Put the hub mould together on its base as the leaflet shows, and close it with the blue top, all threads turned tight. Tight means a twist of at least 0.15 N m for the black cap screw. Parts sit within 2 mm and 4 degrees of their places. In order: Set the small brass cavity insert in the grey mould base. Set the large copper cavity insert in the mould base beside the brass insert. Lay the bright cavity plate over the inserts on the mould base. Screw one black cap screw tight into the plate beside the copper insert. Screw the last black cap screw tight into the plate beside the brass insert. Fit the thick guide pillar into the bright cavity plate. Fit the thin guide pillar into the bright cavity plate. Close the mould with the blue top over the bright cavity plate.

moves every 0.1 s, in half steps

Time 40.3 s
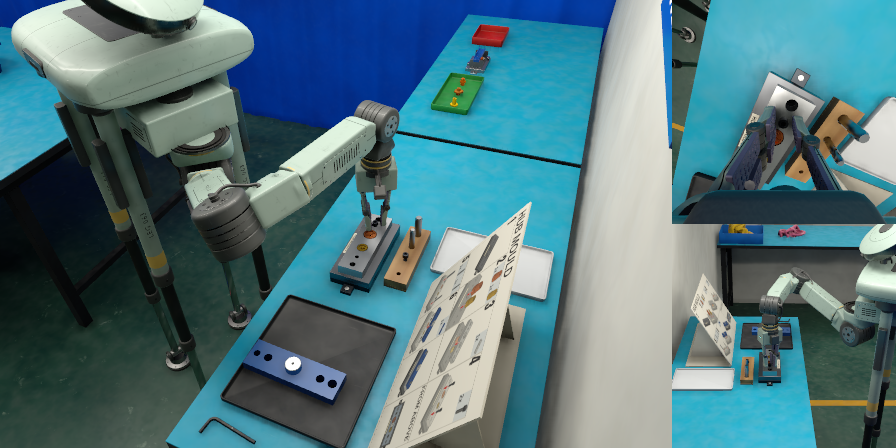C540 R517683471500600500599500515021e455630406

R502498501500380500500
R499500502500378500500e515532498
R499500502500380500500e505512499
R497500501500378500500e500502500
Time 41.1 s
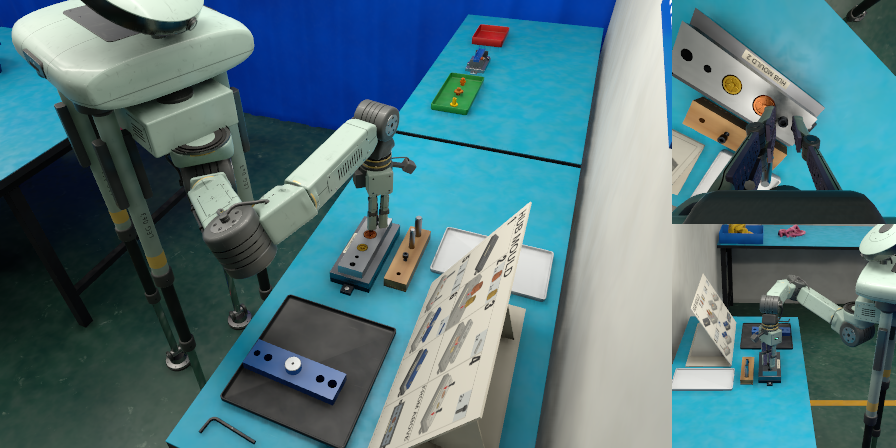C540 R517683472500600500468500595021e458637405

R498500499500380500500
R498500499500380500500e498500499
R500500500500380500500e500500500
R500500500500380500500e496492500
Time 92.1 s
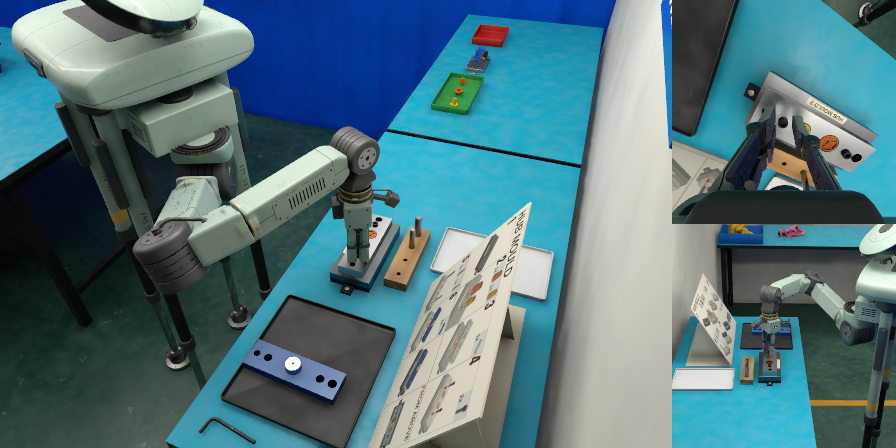C540 R506684447500600500480500598021e431638398

R498500499500380500500e497500501
R500500500500378500500e500500500
R498500499500378500500e496490502
R500500500500380500500e503506499
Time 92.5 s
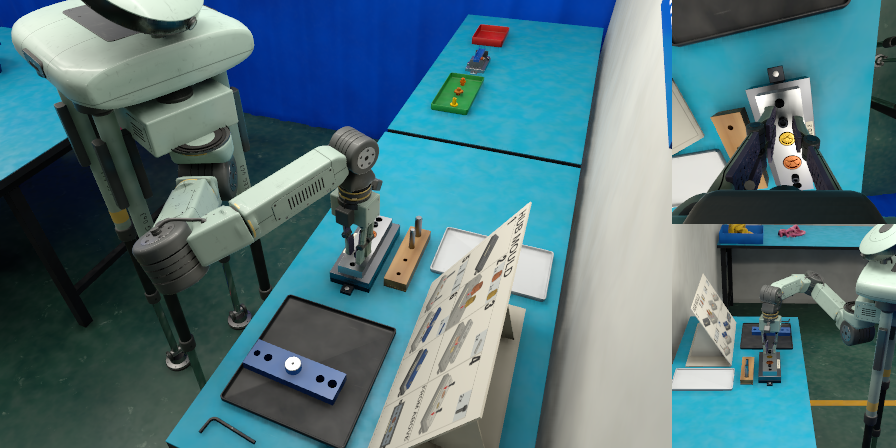C540 R505684447500600500418500557021e431638398

R501500498500378500500e500500500
R501500498500380500500e497496501
R498500499500378500500e499496502
R500500500500378500500e503506499
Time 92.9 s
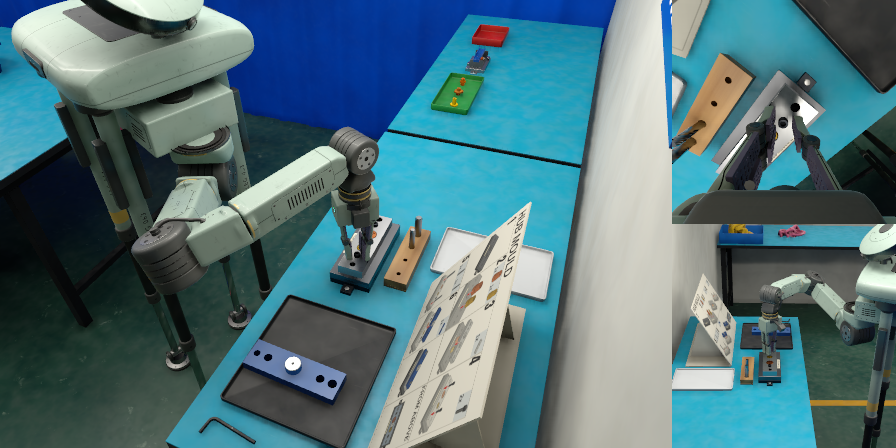C540 R505684447500600500407500464021e431638398

R501500498500376500500e503504499
R501500498500378500500e499494502
R500500500500378500500e502500501
R502500501500378500500e502498501
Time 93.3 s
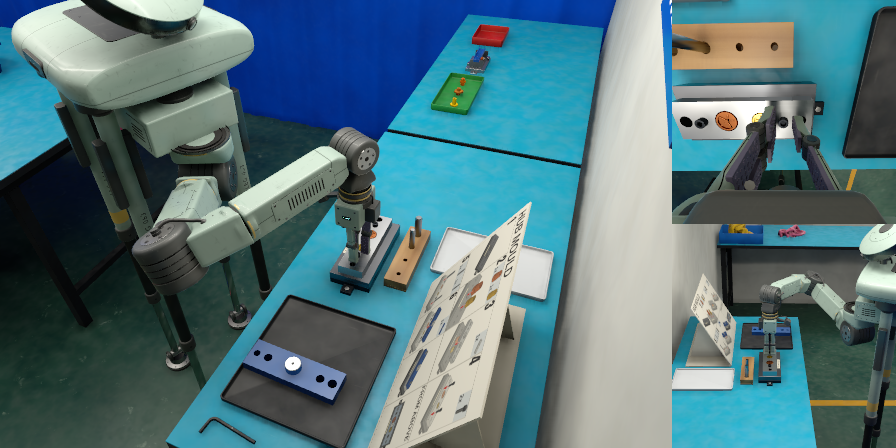C540 R506684447500600500469500405021e431638398

R502500501500384500479e504502500
R500500500500428500500
hold
R501500498500496500500
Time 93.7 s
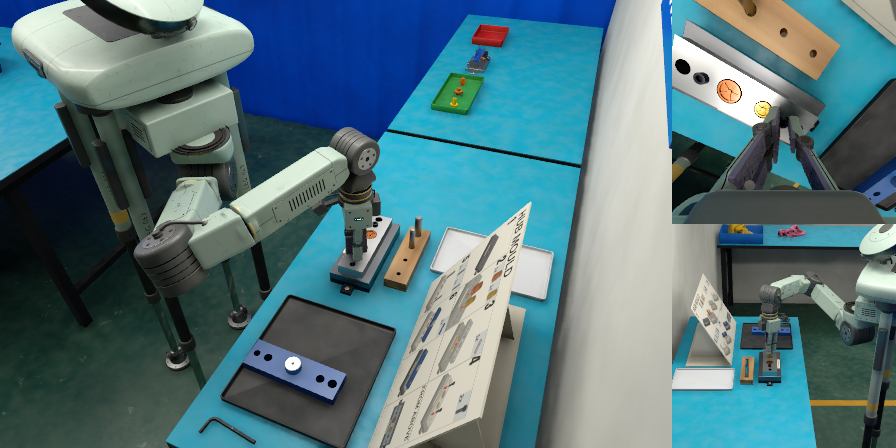C540 R506683447500600500511500401010e431639398

hold
hold
R500500500500508500500
R500500500500548500500
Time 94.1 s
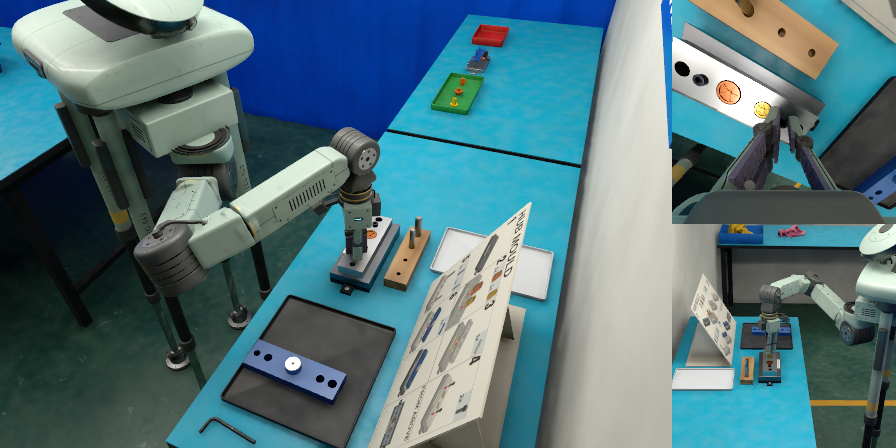C540 R506683446500600500506500400009e431639398

R500502500500592500500
R499502502500616500500
R499502502500622500500
R499502502500620500500e491470511
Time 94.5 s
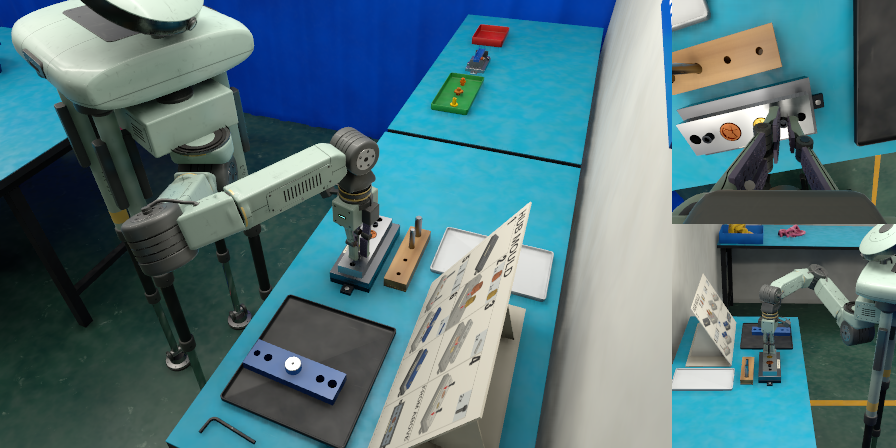C540 R505683447500600500439500421009e428630400

R499502502500620500500e497486505
R499502502500620500500e499496502
R501502503500622500500e505510496
R501502503500622500500e503504499
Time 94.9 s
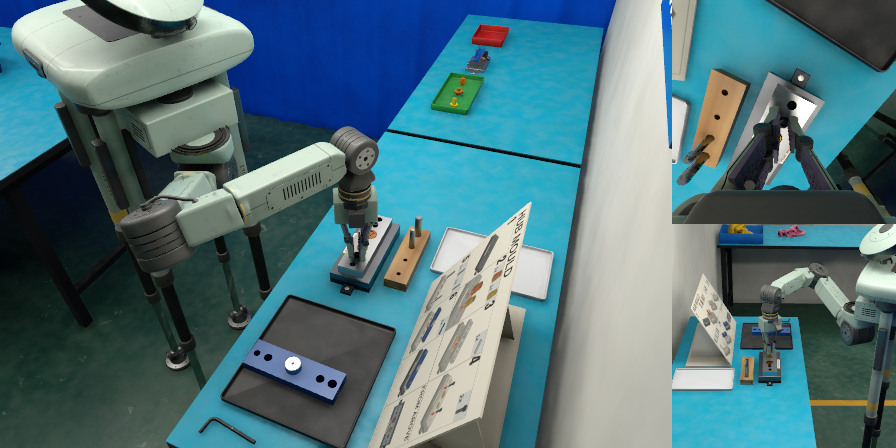C540 R505684447500600500400500506009e428629401

R502502501500622500500e503502499
R502502501500622500500e503502499
R502502501500620500500e503500499
R502502501500620500500e503502499
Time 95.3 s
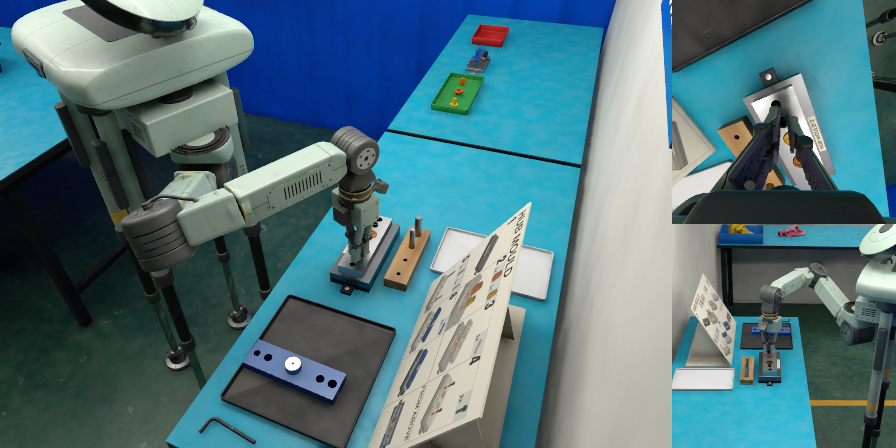C540 R505684447500600500441500580009e428629401

R502502501500622500500e497496501
R502502501500622500500e501504498
R502502501500620500500e503502499
R502502501500622500500e501502498
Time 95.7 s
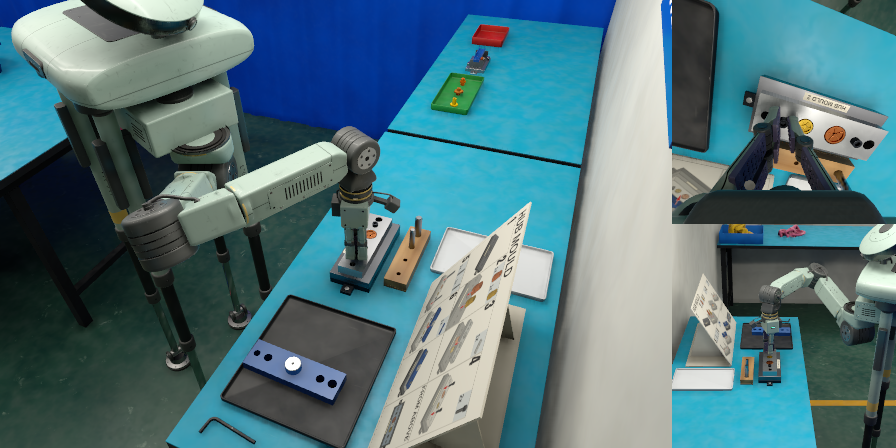C540 R506684447500600500523500597009e428629401

R502502501500624500500e501504498
R502502501500624500500e497498501
R500502500500622500500e498502499
R500502500500620500500e497496501
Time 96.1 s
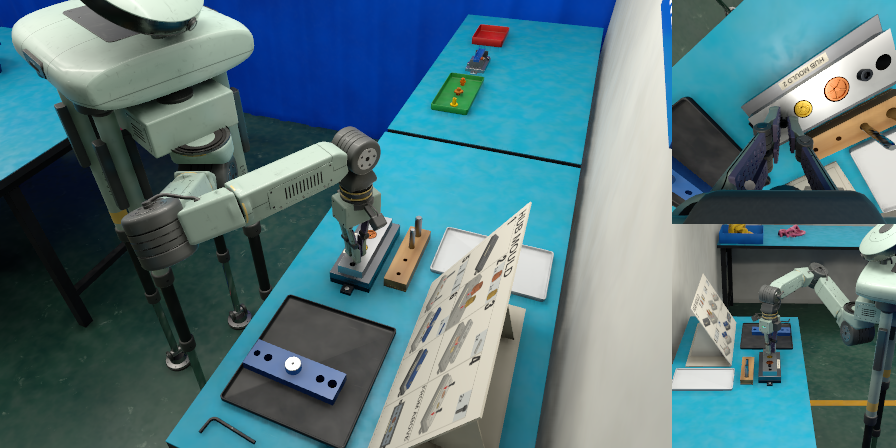C540 R506684447500600500590500544009e428628401

R500502500500622500500e499504497
R500502500500620500500e501504498
R500502500500614500500e501504498
R500502500500572500500
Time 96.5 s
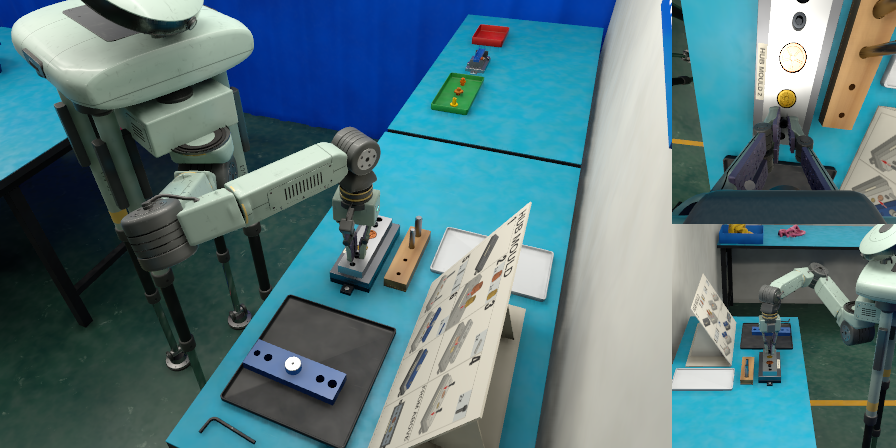C540 R506684447500600500594500465009e428628401

R500502500500530500500
hold
hold
R500502500500498500512
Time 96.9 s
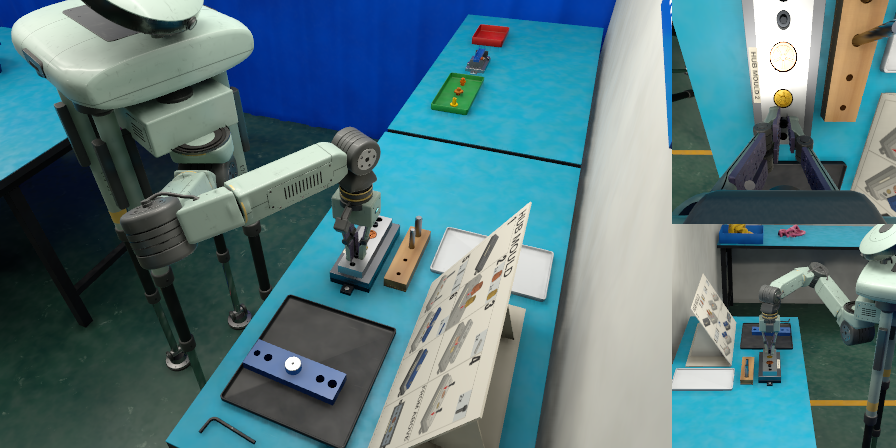C540 R506684447500600500591500459009e428628401

hold
hold
hold
hold
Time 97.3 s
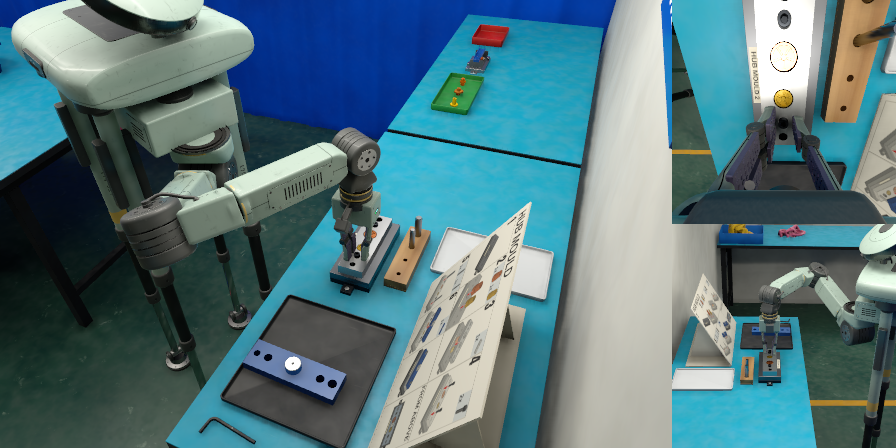C540 R506684447500600500592500460021e428628401

hold
R500500500500492500500
R502500501500452500500e508526491
R502500501500408500500
